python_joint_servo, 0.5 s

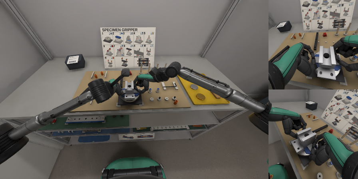R joints 63 50 -63 109 80 -52 25, 479 -41 70, -25 38 -89, 83 55 0, 0, tips 18 35 106, 20 55 108, 7 44 63, -10 41 57, -22 41 52. L joints 49 40 -58 128 18 -88 102, 479 48 72, 20 -41 -89, -90 -43 0, 0, tips 18 -36 106, 21 -55 108, 7 -44 69, -10 -41 61, -21 -40 56. Torso joints 227. Base. Head -3 40. Camera 146 -4 456, 67 -4 -74, -5 -100 1
right.servo_j([1.094, 0.875, -1.098, 1.907, 1.388, -0.904, 0.436])
right.gripper.move(0.000)
right.move_thumb(0.018, 0.035, 0.106)
right.move_index(0.020, 0.055, 0.108)
right.move_middle(0.007, 0.044, 0.063)
right.move_ring(-0.010, 0.041, 0.057)
right.move_little(-0.022, 0.041, 0.052)
left.servo_j([0.859, 0.695, -1.015, 2.232, 0.313, -1.528, 1.774])
left.gripper.move(0.000)
left.move_thumb(0.018, -0.036, 0.106)
left.move_index(0.021, -0.055, 0.108)
left.move_middle(0.007, -0.044, 0.069)
left.move_ring(-0.010, -0.041, 0.061)
left.move_little(-0.021, -0.040, 0.056)
torso.move(0.227)
base.move(0.000, 0.000, 0.000)
head.move(-0.052, 0.696)

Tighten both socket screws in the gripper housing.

right.servo_j([1.095, 0.871, -1.100, 1.910, 1.382, -0.904, 0.441])
right.move_thumb(0.021, 0.059, 0.090)
right.move_index(0.024, 0.034, 0.091)
right.move_middle(0.007, 0.045, 0.063)
right.move_ring(-0.010, 0.043, 0.056)
right.move_little(-0.021, 0.041, 0.052)
left.servo_j([0.856, 0.696, -1.016, 2.232, 0.311, -1.524, 1.775])
left.move_thumb(0.020, -0.049, 0.099)
left.move_index(0.022, -0.040, 0.099)
left.move_middle(0.007, -0.044, 0.068)
left.move_ring(-0.010, -0.041, 0.060)
left.move_little(-0.021, -0.040, 0.055)
base.move(0.000, 0.000, -0.001)
